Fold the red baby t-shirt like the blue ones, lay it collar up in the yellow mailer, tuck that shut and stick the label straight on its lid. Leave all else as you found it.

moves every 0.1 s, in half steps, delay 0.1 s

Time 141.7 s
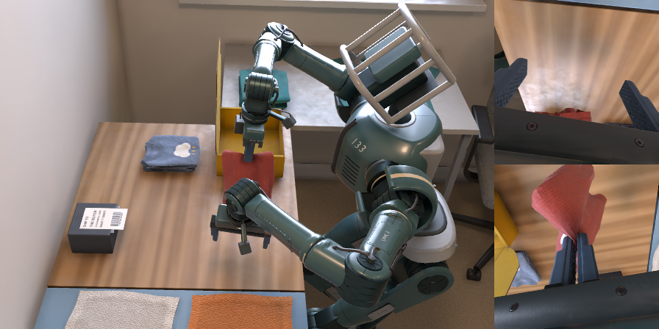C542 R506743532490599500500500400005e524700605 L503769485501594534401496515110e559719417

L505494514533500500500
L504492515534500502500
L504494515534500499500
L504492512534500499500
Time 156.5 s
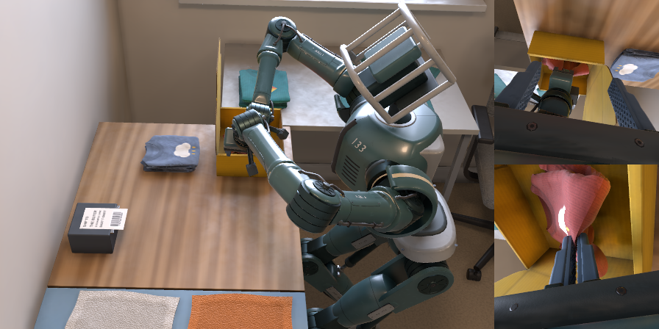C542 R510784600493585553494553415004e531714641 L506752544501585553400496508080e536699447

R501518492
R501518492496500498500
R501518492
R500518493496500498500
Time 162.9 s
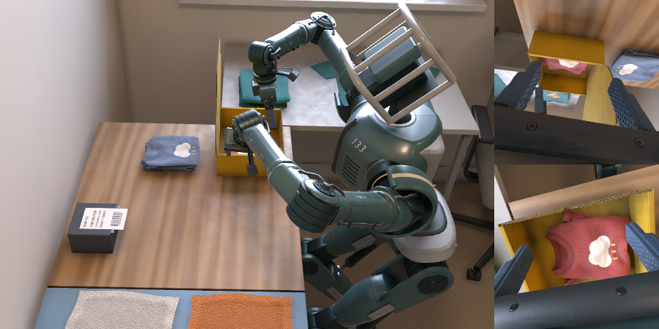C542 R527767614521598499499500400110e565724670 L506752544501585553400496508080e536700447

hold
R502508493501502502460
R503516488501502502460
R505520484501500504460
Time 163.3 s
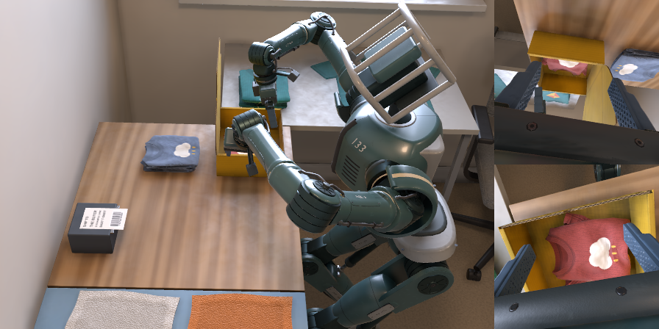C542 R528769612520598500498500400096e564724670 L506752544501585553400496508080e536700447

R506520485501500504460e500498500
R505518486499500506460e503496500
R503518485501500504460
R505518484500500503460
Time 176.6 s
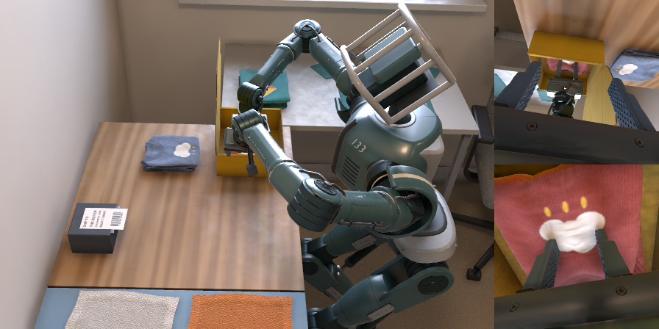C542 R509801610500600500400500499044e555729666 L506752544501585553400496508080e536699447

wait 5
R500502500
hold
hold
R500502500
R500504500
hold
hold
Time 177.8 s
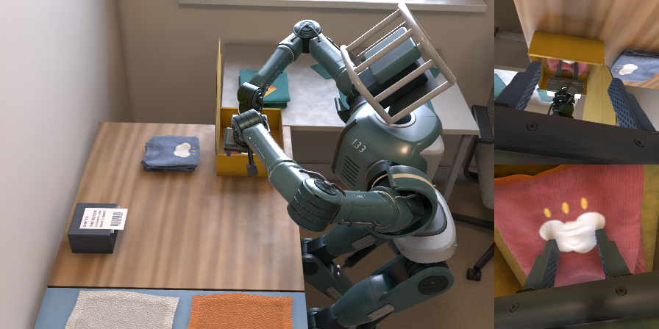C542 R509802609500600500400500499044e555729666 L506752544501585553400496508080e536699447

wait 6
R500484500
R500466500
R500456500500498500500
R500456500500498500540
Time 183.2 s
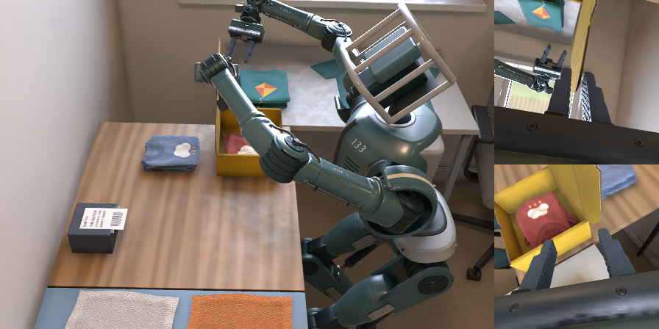C542 R499753670471558424407500536050e580734676 L485723592501557582400499501014e522703483

L500520523513502500500e498504504
L502508509e514472505
Le522458509
Le524458512
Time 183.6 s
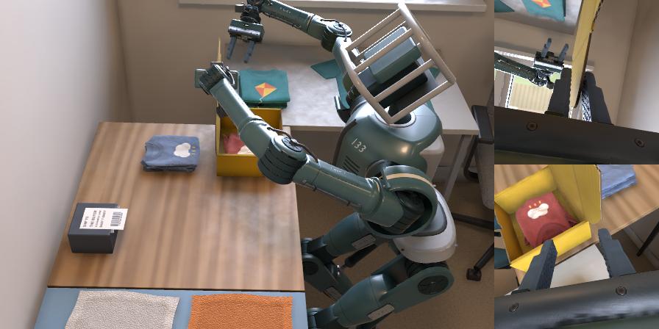C542 R499753670471558424407500536050e580734676 L485726595501553585400499502014e524701485

Le524460515
Le525462516
L500500500e526464521
L501500502e527466522
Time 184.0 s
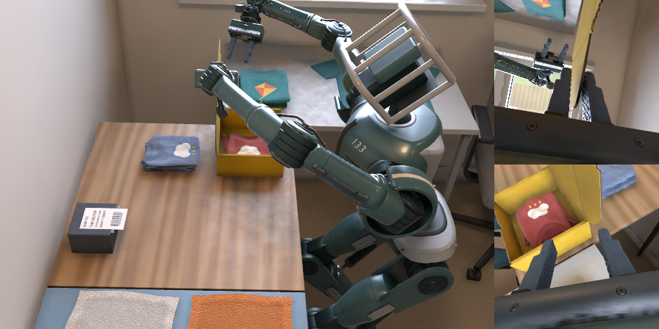C542 R499753670471558424407500536050e580735676 L485726595501553585400499502014e529692488

Le527468525
Le528470527
Le529472528
Le530474533
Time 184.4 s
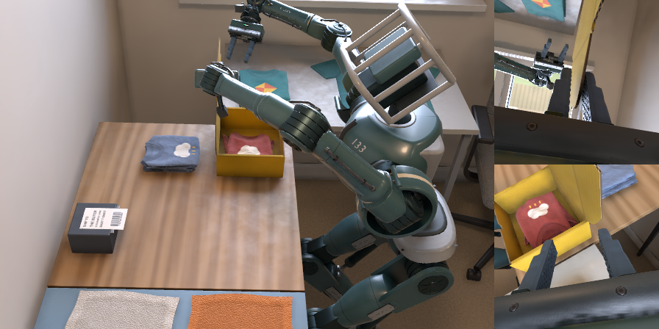C542 R499753670471558424407500536050e580735676 L485725595501553585400499502014e535686494

L501502502e530476535
L501500502500500503495e529478531
L507500500501500517500
L512502499500500530500
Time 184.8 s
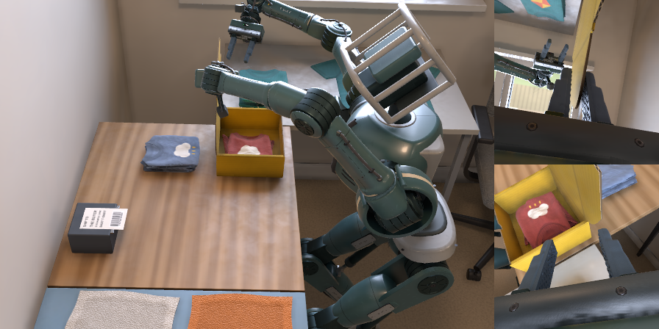C542 R499753670471558424407500536050e580734676 L486726595498553585400494502008e541681499

L514502499501500537500
L514502499501500537500
L514504499501500537500
L513506500501500537497
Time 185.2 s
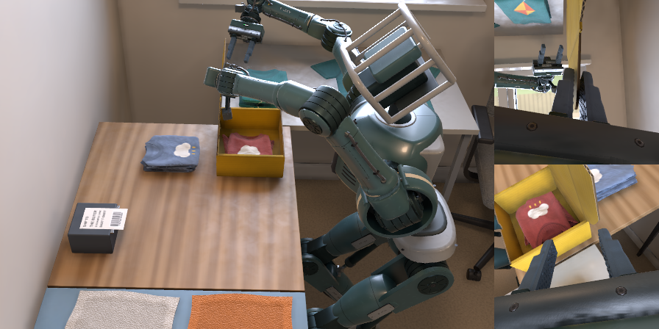C542 R499753670471558424407500536050e580734676 L489726595484550585405468501009e544677493

L511508501501500537500
L510508500501500537500
L510506500501500534504
L507502500500500520500
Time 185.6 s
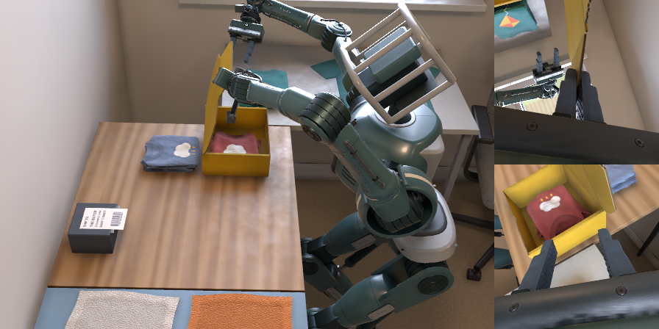C542 R499753670471558424407500536050e580734676 L491727595472544585417444501007e542678487

hold
hold
L500500500
R502502499500500500490
R515516483507494500500
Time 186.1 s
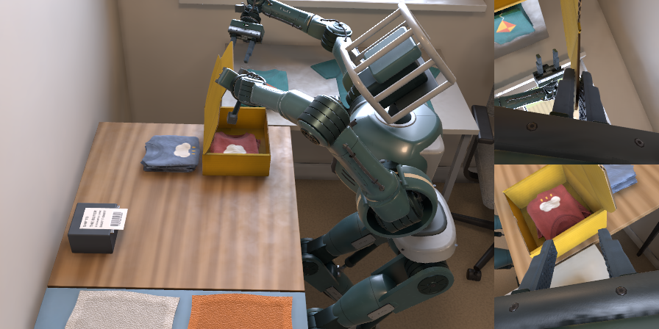C542 R499753670471558424407500536049e580734676 L492728595471543585418442502007e542678487

R530532464515486496500
R538540454519484495500
R538542454520484497500
R539542455518482497500
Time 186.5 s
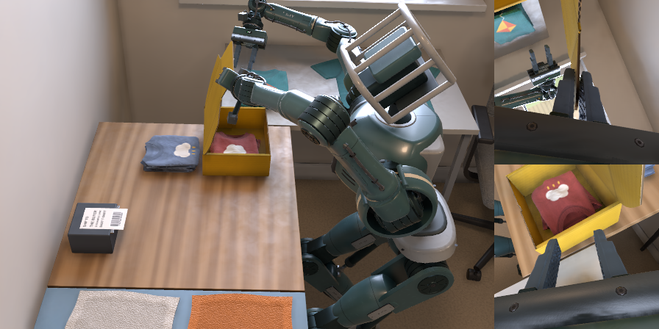C542 R505760662479566428404498527040e587737676 L492728595471543585418442502007e542678487

R539540455518482497500
R539540455519482495500
R539540455519482495500
R537540456519484495500
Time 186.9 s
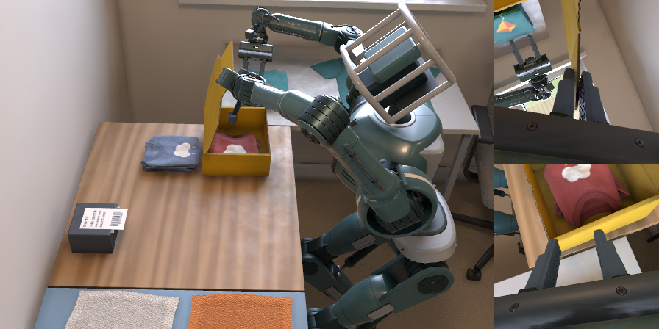C542 R513769652489576436401498514040e593739677 L492728595471543585418442502007e542678487

R537540456518484497500
R537540456518482497500
R537540459518482497490
R526538465513490497500
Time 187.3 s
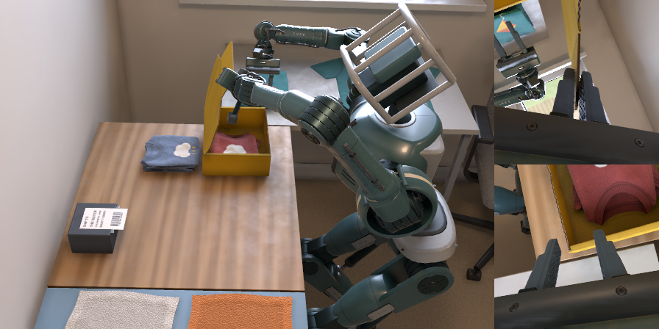C542 R521778643499585447400499501040e597740676 L492728595471543585418442502007e542678487

R509538473
R501538479
R500536480
R501536479
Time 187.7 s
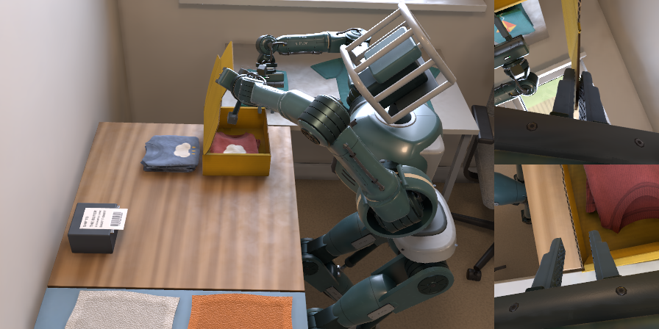C542 R523786637501587450400500498030e597740676 L492728595471543585418442502007e542678487

R500534480
R500522487
R501508494
hold
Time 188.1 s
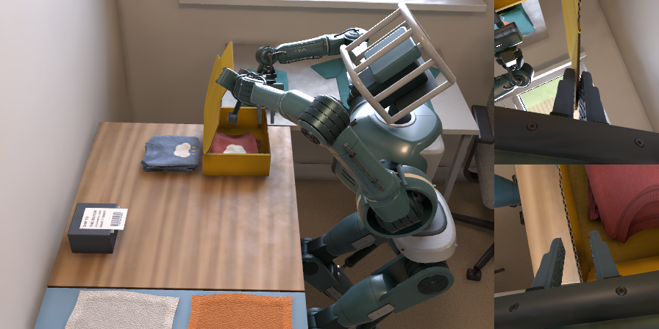C542 R523792634501587450400500498030e596740676 L492728595471543585418442502007e542678487

hold
R500500500500500500470
hold
hold
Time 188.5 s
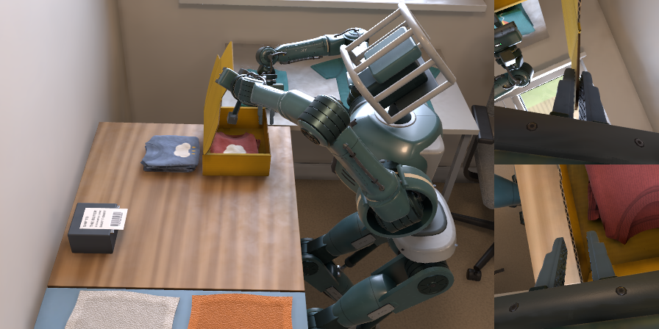C542 R523792634501587450400500498016e596740676 L492728595471543585418442502007e542678487

hold
hold
hold
hold
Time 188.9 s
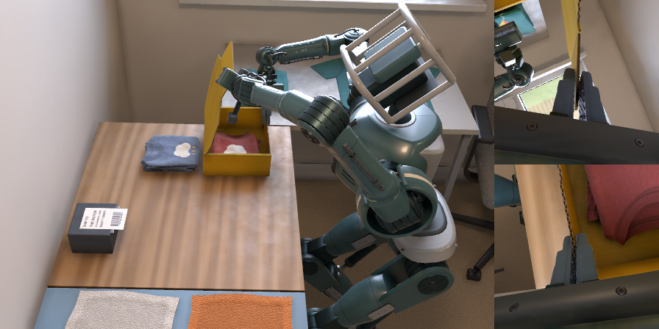C542 R523792634501587450400500498003e596740676 L492728595471543585418442502007e542678487

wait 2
R510500500499502498506 L503502500499500516500
R522500499e528510497 L506504501500498530500
R530500497499504498500e535516496 L504504499501498537496
R530500497e535512496 L504502499502498539497
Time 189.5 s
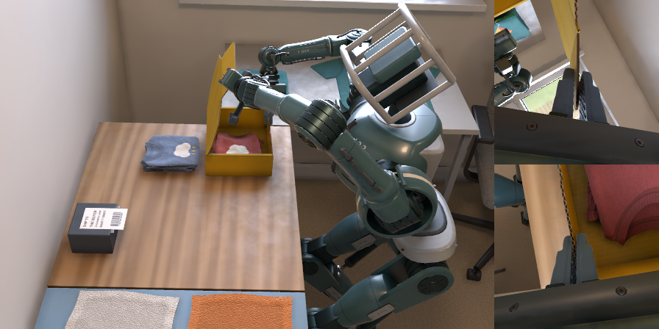C542 R527792633500587450400500499003e600742676 L493728595464538585429430502008e540681484

R530500500 L504504499502500539500
R527500499499502498500 L504502499502500536505
R517500499 L502500499501500524500
R507500500 L502502499500500510497
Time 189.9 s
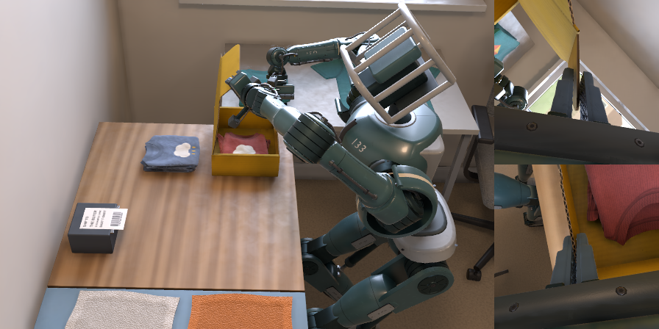C542 R532792633500587450400500501003e606743675 L494729595457528586447415501010e535686481

hold
hold
R500500500500500500500 L500500500500500500503
hold
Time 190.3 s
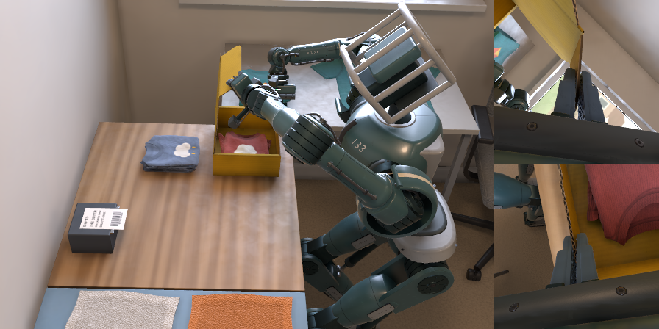C542 R532792633500587450400500501003e606743675 L494729595457529586447415502009e535686481

hold
hold
hold
R507500500 L502506499502500516500
R513500497500502500500 L502508499503498530500
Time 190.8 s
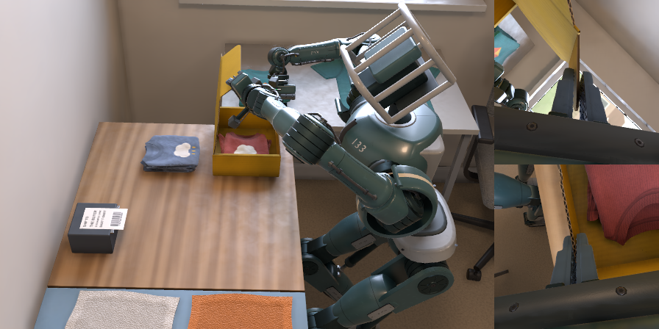C542 R533792633499587450400500501003e607743675 L494730595456527586450413502009e534687480

R517500499 L503512498502498536500
R517500502 L504512499502498539500
R511502501 L504514499502500539500
R506502501 L504516499501500537500e482526509
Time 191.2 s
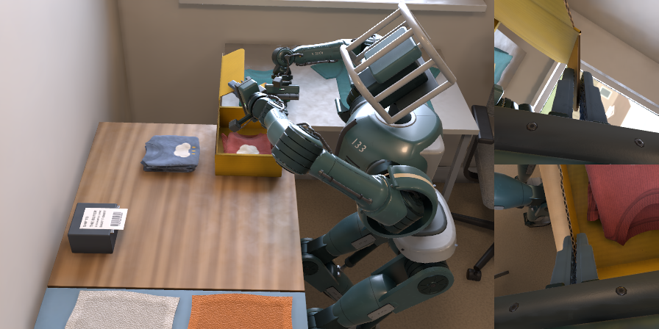C542 R535792633498587451400499502003e610744674 L495732595450513586475403500009e528694480

L503516498501498537500
L503516498499498538500
L500516497501500537500
L500516497501500537500
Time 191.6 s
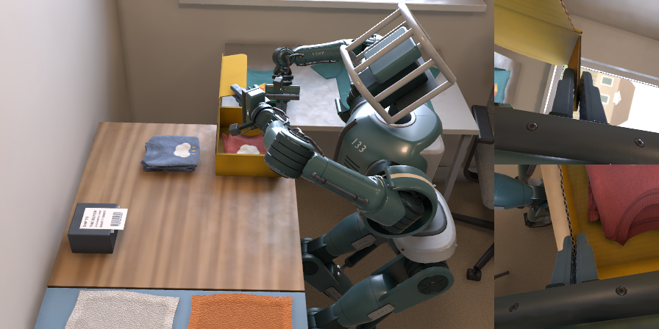C542 R536792633498587450400499502003e610744674 L496734595448499586502400500008e525699482

L499518498501500537500e485526517
L499516498501500537500e488522517
L497516500501500537497e488526517
L497518500501500537500e488528517
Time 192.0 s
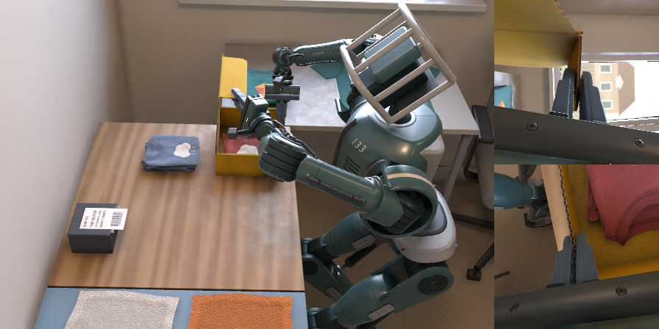C542 R536792633498587450400499502003e610744674 L496738595450485586528404500007e522704486

L497514500502500539500e488526517
L496510498501500537505e491522517
L497506500500500523500
L500504500
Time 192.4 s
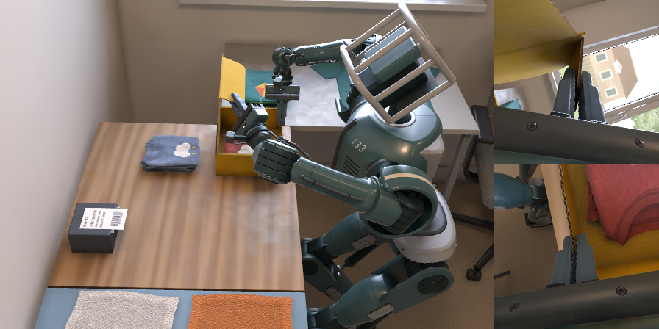C542 R536792633499587450400499502003e610744674 L496740595455474585550413499007e520708489

hold
R500500500500500500500 L500500500
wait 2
L497506500501500514500
L494512499502500529500
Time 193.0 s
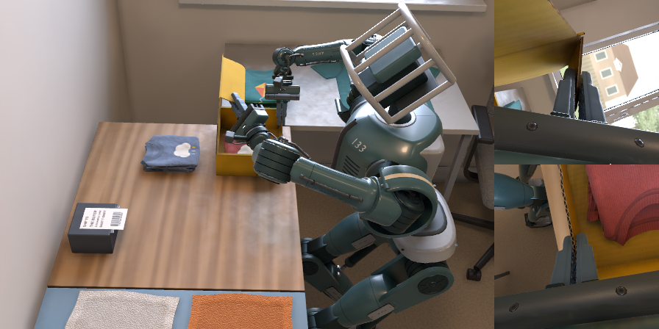C542 R536792633498587450400499502003e610744674 L496740595456472586553415499007e520709489

L494512499500500523500
L499508498500500510500
hold
L500504500
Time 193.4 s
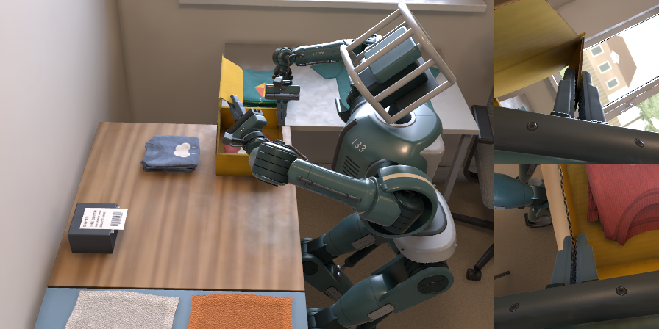C542 R536792633498587450400499502003e610744674 L495741595460467585562421499006e519711491

L500502500499500496514
L500502500499500486500e504488495
L502500499498500474524
L502496499499500466500
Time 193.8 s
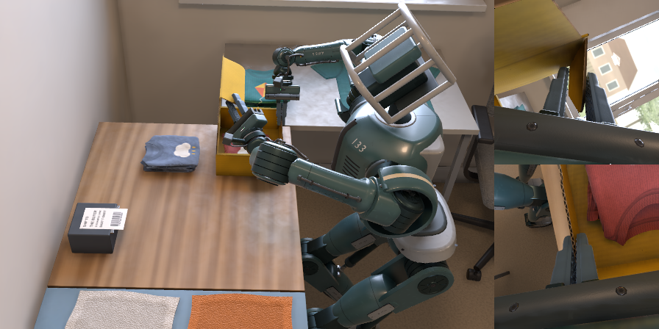C542 R536792633498587450400499502003e610744674 L495741595456472586554416500029e520710490

L503494500499500463521e507480482
L503494500499502468500
L503494500499502476500
L502494499499500478500
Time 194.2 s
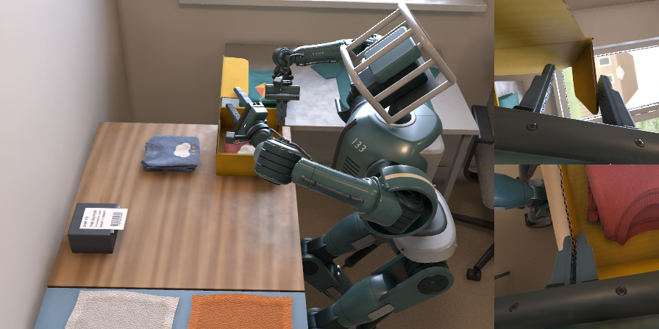C542 R536792633498587450400499502003e610744674 L496740595452483586533405500050e521706486

L502494499500500477510
L500492500499500473500e510480493
L500490500500500470500e511476491
L503492500500500480500
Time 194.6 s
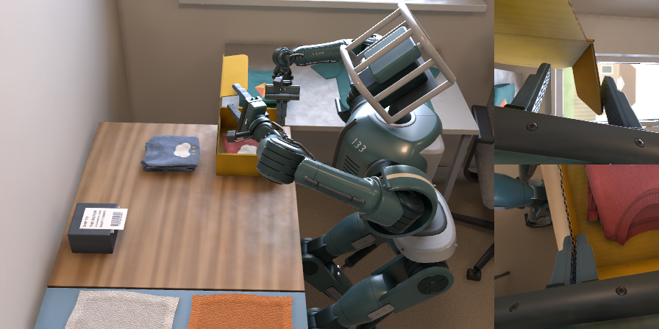C542 R536792633499587450400499502003e610743674 L496738595449493586514401500060e523702484

hold
hold
L500500500500500500500
L500500500500500500540
L500500500500500500540
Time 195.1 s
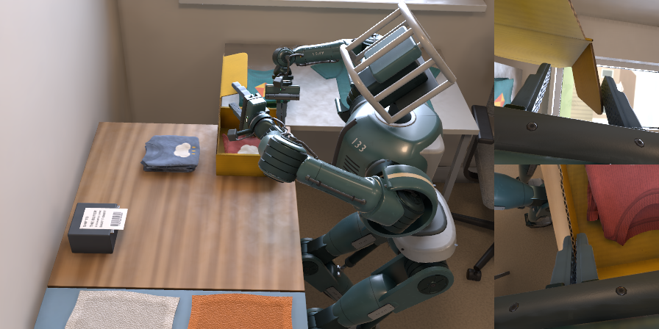C542 R536792633498587450400499502003e610743674 L496738595449495586510401500063e523702484

L500502500500500500540
L500502500500500500536
L500500500
hold
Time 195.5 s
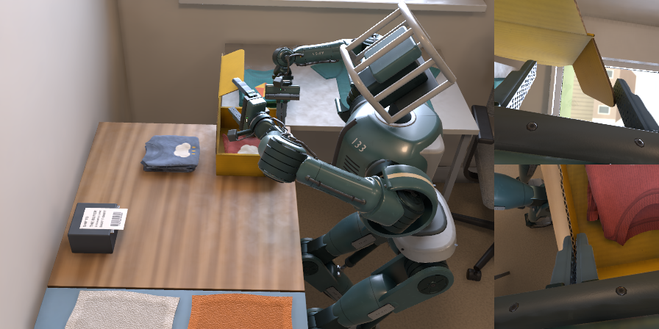C542 R536792633499587450400499502003e610743674 L496738595449495586510400500099e523702484

hold
hold
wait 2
R500500500500500500527 L507502490500500493500
R500498500 L513504480499500486500
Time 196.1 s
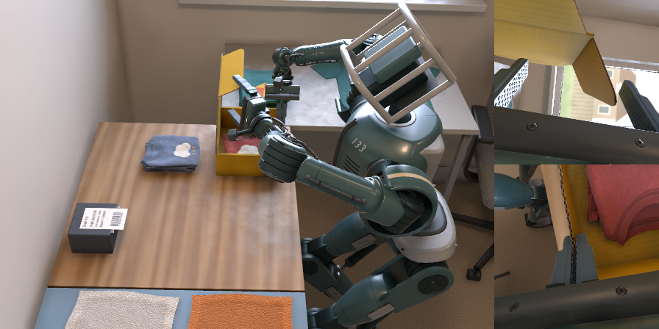C542 R536792633499587450400499502003e610743674 L496738595449495586510400500108e523701483

L515504473501500482500
R500496503500500500520 L512504473501500482496
R500484510 L511500472500500477500
R501470517497502500500 L508498471498500474496e517478467
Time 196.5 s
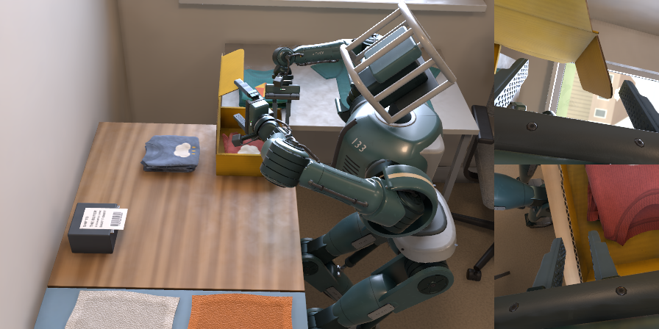C542 R536791633499587450400499502035e611743674 L499739589449502586496400500104e525700476

R500462520494504499500 L506498468499500473500e520478464
R500460520494502499500 L506498468499500473496e519482463
R500462520496502498500 L506498468498500471500
R497462522494504499510 L504498469500500470496
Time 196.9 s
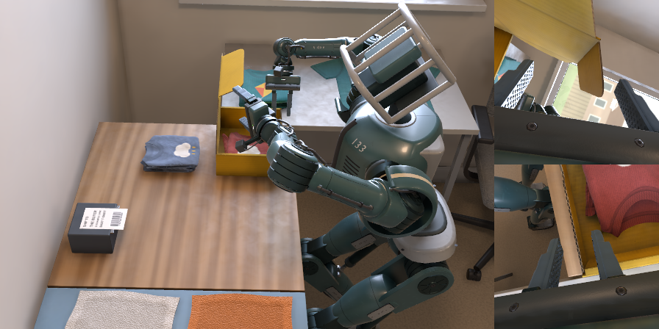C542 R536783637498585447400500504035e611744674 L501738582450513586476403500096e529696468

R479462531493506500500 L498502471501498469500
R458460537491508502500 L492506473503496468496
R448460540491510502500 L489508473503496465500
R448462540488510501500 L489508473503496465496
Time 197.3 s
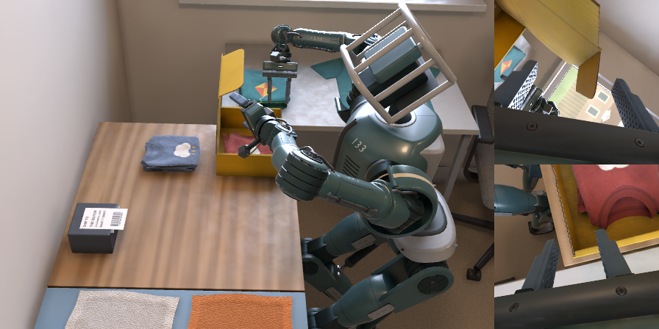C542 R530774644495582443400500509045e606742675 L500739576453523585453412498088e532695461

R449462542488510501500 L489508473503496465500
R447462543490510503500 L488508474504496466496
R447460543491510502500 L489508473504496466500
R448460540491510502500 L489508473503496465496
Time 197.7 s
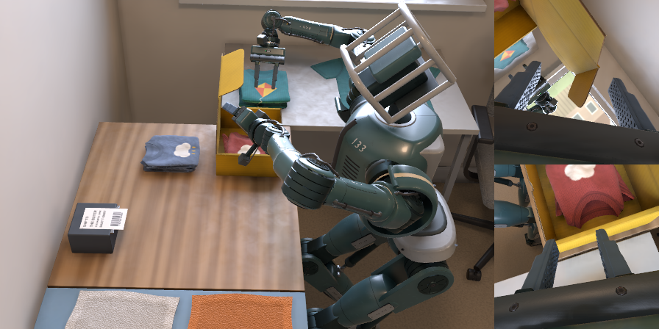C542 R519766653489576436401499516045e596739676 L498741570458532585432427494080e534694455

R448462540490510503500 L491508474503496465500
R447462543490512503500 L491508474503496465496
R447460543488512501500 L491508474503494465500
R448462537490510503500 L489506476503494465496
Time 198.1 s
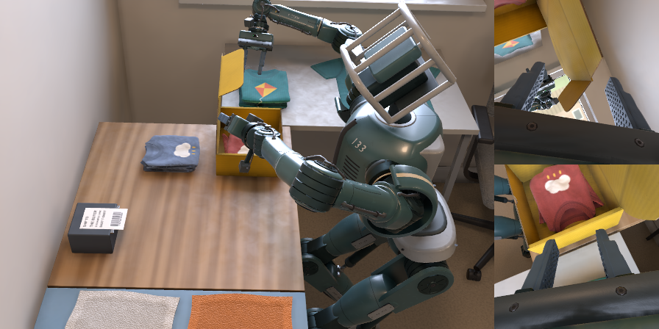C542 R508757662483571432403500524045e585736676 L496743565465540585416447490072e538691453

R453470524491510502500 L486506485503494468500
R459478509491510502500 L479506496501494472496
R461482502492508503500 L476506501501494472500
R461482502492508503500 L476506501501494472496
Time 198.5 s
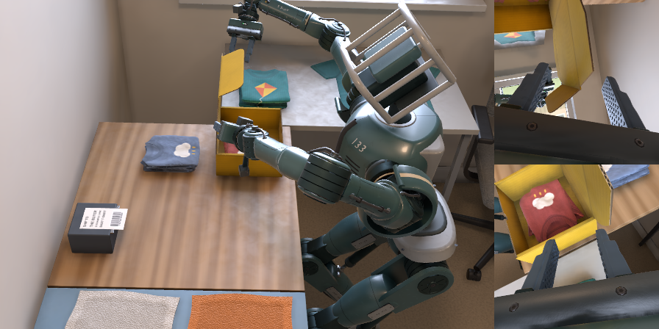C542 R498751666477566428405500530045e576733675 L492744562471546584406468485064e541686457

R460480500492508503500 L477506500500494470500
R460480500491510504500 L477504500500494470496
R461480502491510504500e471486492 L476504501501492472500
R464482502492508503500e474484489 L478506501501492474496
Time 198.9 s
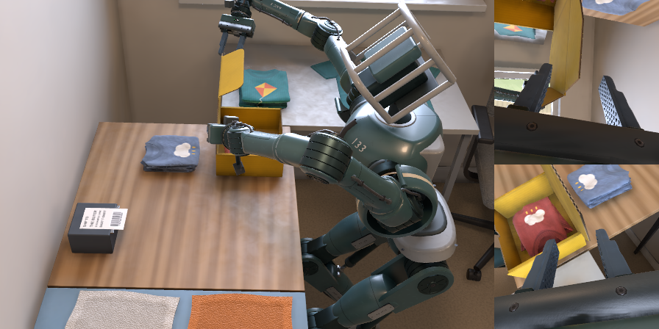C542 R490747667471560425407500536045e569731673 L487745562478551583403490480056e541682466

R477488500 L486504501499496483500
R493496500498502501500 L494500499500498493496
R498500501 L500500500500500500500
R500500500 L502500499501500502497
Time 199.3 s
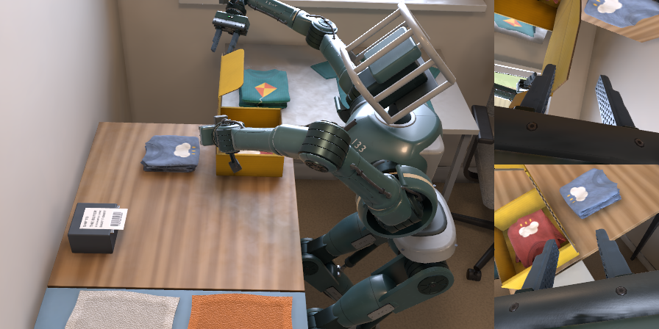C542 R486745667468558425408500539045e567730672 L485746562481553582403500477048e541681469

hold
L500500500
R500500497500498500496 L501502504500500500496
R500504480500494500500 L500504523
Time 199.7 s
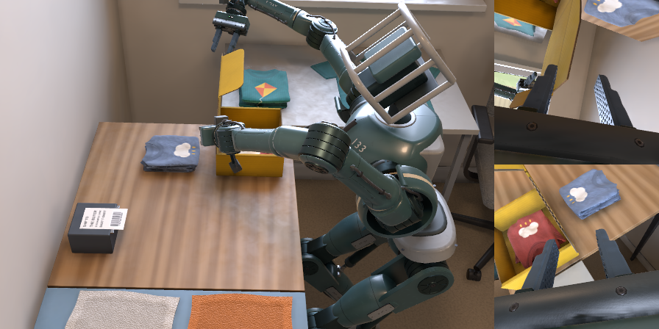C542 R486745667468558425408500539045e567730672 L485746562481553583403500477042e541681469

R498506461500490500496 L500508543500500500496
R498508451500488500500 L500510556
R500508450499488498496 L500508556500500500496
R500508450499488498500 L501508554
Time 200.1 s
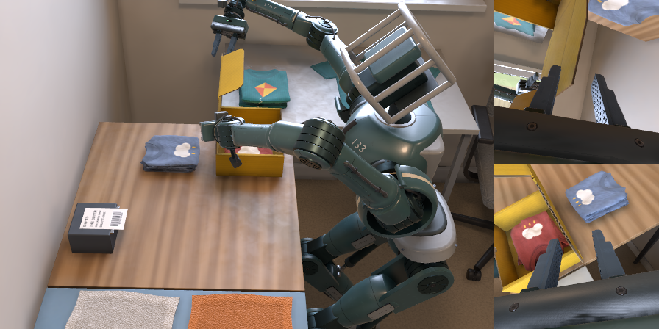C542 R485746659474558423405500532033e567731672 L485747571481553583403500477034e538683477

R500506454500490500496 L502508549500500500496
R505504471500496500500 L507506532500496500500
R513500490500506500496 L511502511500490500496
R516500498500520500500 L514498502500480500500
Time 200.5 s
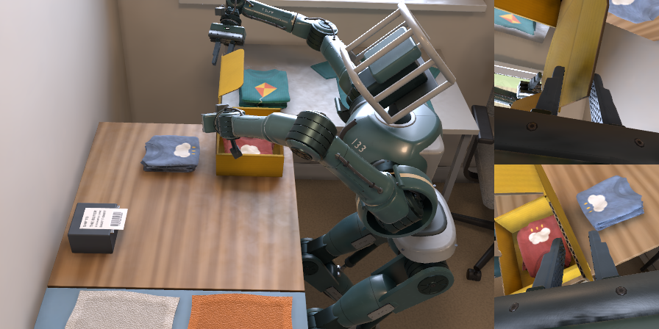C542 R486747651478558421404500527025e570732673 L486749580479553582403500475026e537683482

R513500497500532500496 L513498500500470500496
R510500497500538500500 L512500503500464500500
R510500497500538500496 L511500504500462500496
R509500496500538500500 L511502504500462500500
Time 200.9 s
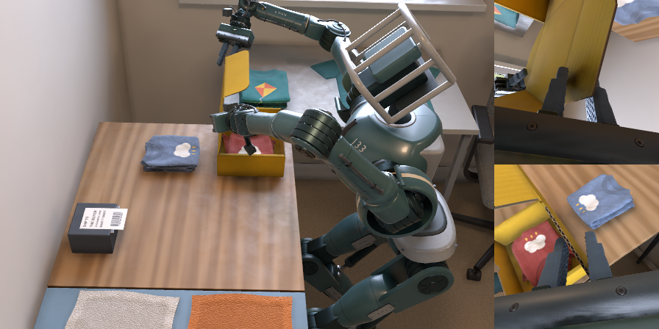C542 R489747650460558429413500549018e584735676 L488748580461553575411500454018e538682481

R509500496500538500496 L509500506500462500496e504494522
R510500493500538500500 L510500507502462499500e510490536
R508500494500538500496 L509500508500462500496e514488545
R507500492500536500500 L507502510500462500500e518486554
